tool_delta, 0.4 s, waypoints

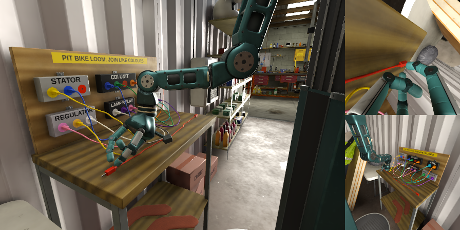R -153 242 420, -48 63 -61, -39 -78 -49, 27, tips 0 30 107, 16 9 153, -16 9 153. Base. Camera 267, 0 27 96, 100 2 0

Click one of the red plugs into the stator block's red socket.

R499493517500500500501t500500500i500500500m500500500 B500500500
